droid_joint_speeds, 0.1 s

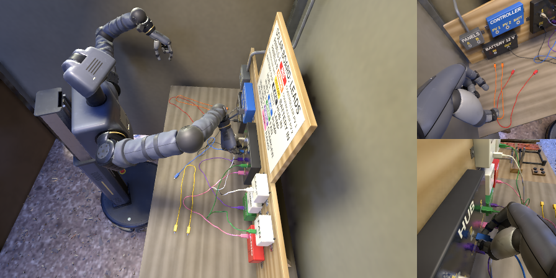R joints 119 21 -134 90 -97 95 6, 612 -275 193, 53 -24 -81, -42 -91 0, 1, tips 15 35 124, 16 58 125, 6 45 63, -10 43 56, -22 42 51. L joints 135 85 -93 123 -69 82 -146, 384 291 361, -6 -25 -97, -97 26 -1, 24, tips 16 -20 125, 15 -74 126, 6 -43 74, -10 -40 66, -22 -39 59. Torso joints 642. Base. Camera 246 -743 1116, 22 52 -83, 95 -32 5

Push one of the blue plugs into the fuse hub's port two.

[-0.03, -0.03, 0.01, -0.08, 0.03, 0.02, -0.01, 1.00, 0.001, 0.013, -0.005, -0.002, -0.016, -0.011, 0.000, 0.000, 0.000, 0.000, 0.000, 0.000, 0.000, 0.000, 0.000, 0.00, 0.00, 0.00, -0.01, 0.00, 0.00, -0.01, 0.75, 0.000, 0.000, 0.000, 0.000, 0.000, 0.000, 0.000, 0.000, 0.000, 0.000, 0.000, 0.000, 0.000, 0.000, 0.000, 0.000, 0.000, 0.000, 0.00]
